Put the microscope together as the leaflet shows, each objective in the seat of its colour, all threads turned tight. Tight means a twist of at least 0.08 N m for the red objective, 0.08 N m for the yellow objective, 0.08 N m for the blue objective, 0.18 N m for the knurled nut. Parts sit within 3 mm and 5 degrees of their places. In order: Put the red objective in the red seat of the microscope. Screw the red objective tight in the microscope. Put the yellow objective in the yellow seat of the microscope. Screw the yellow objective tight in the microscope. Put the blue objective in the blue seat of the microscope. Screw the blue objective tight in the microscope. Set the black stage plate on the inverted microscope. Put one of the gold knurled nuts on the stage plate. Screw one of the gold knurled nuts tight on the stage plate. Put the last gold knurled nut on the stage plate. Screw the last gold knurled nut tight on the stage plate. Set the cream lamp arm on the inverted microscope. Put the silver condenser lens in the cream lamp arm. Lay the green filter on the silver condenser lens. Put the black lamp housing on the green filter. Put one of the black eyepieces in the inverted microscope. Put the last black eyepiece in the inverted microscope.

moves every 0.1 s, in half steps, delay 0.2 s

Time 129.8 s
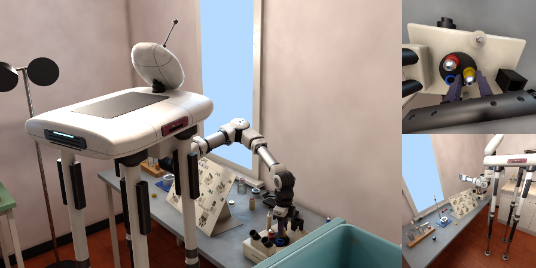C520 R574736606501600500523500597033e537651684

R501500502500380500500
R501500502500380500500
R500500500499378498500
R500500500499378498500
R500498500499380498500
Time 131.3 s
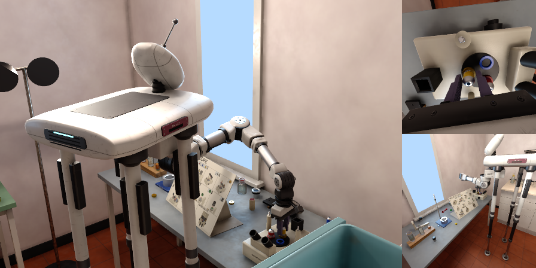C520 R575736606500600501432501427023e537648684

hold
R497500499500526500500
R497500499500572500500
R497500499500610500500
R499500498500626500500
R499500498500628500500
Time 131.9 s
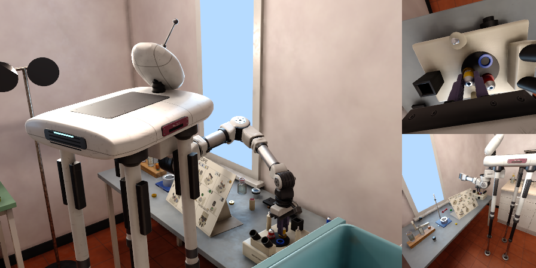C520 R575736606501600500408501460023e537649684

R499500498500630500500
R500500500503630501500
R500500500503628501500
R500500500500628500500
R499500498500626500500
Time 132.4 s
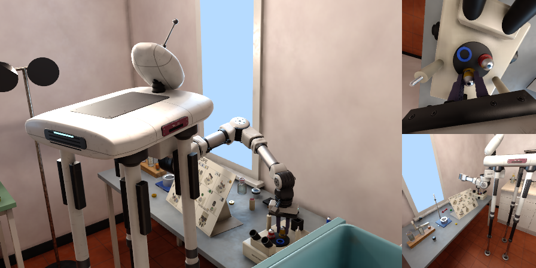C520 R574736606500600500416500555023e537650684

R499500498502626499500
R500500500502628499500
R502500499501630502500
R502500499501628502500
R499500498501602502500
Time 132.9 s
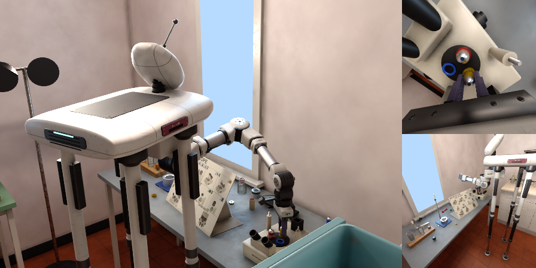C520 R574736606501600500520500598024e537651685

R499500498500556500500
hold
R499500498500504500500
hold
hold
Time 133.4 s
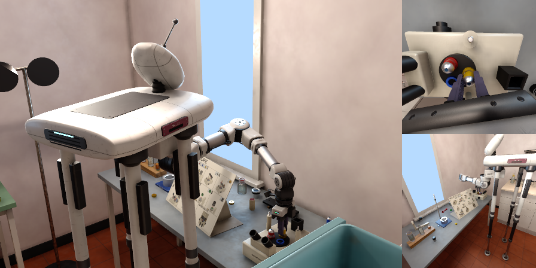C520 R574736606500600500561500579023e537651685

R499500498500502500510
hold
hold
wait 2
R500494500
R501484502500498500500
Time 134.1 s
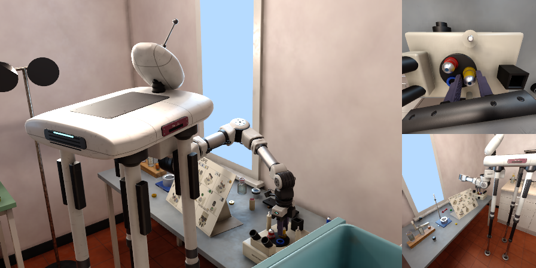C520 R574736606500600500562500578033e537651684

R503468501501496497500
R507452505501492497517
R521442514503480496500
R540442528503468496500
R566456547503456494500
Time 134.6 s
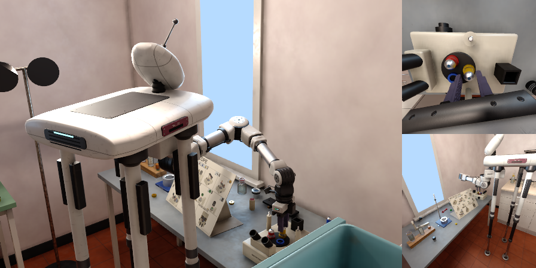C520 R576727607502600501557498582033e536646685

R586476563503446489500
R599500572504440486500
R607516577504438486500
R609526578503438485500
R609530580500438484500
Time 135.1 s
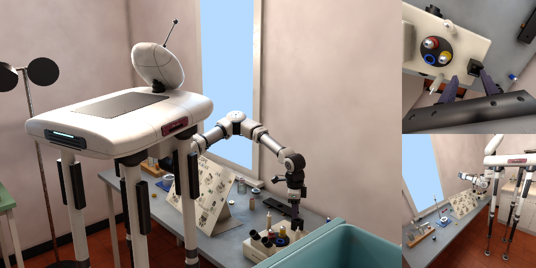C520 R597722622508599506514493599050e535643686

R609532580500438482500
R608534579500438482500
R603542574500440482500
R598546570500446482500
R580548557499456485500
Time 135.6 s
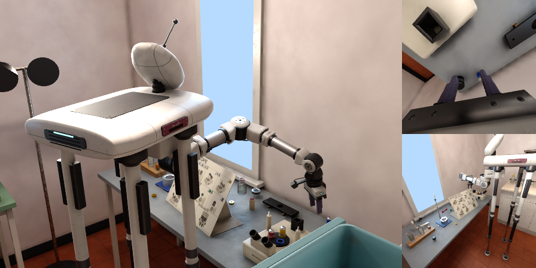C520 R624730642517598513460495592050e540651681

R559544543498468488500
R536536524
R518524513500494496500
R505512502
R501504502
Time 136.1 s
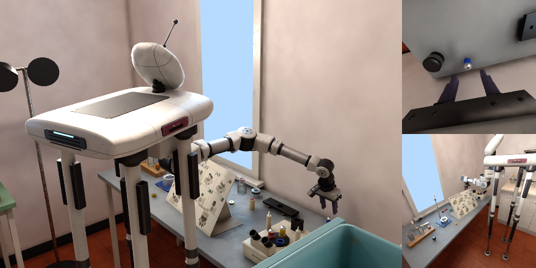C520 R637740651521597516439500579050e544660675

hold
hold
hold
R499506498
R499512498
R499524498
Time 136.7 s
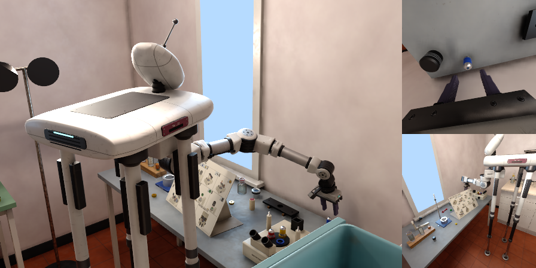C520 R637741651521596516439500579050e544661676

R502534499500500500483
R499542498
R499546498
R499540498
R500530500
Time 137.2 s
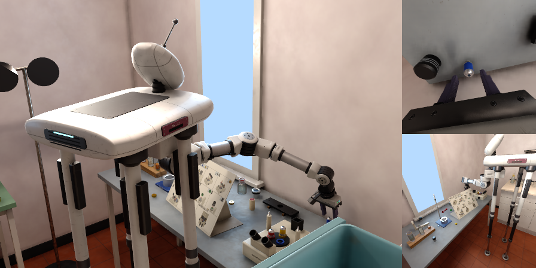C520 R637749651521596516439500579036e545665674

R500518500
R500510500
R500506500
hold
hold
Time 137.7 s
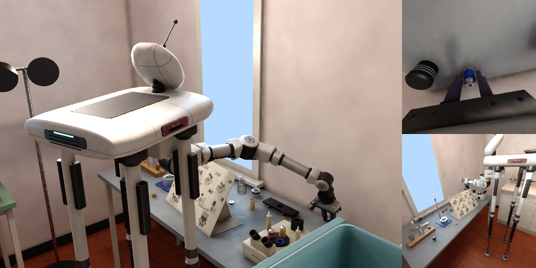C520 R637754651521596516439500579033e545668673

hold
R500500500500498500486
hold
hold
hold
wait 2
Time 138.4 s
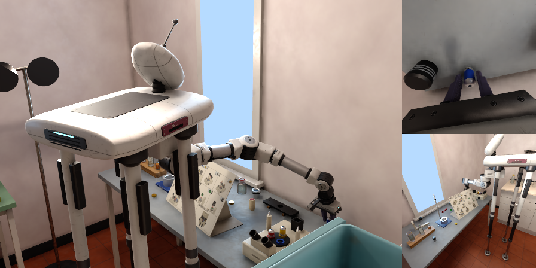C520 R637754651521596516438500579032e545668673

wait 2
R500496500
R500488500500502500494
R499466498500504500500
R495440496501508502500
R487412489501516502500
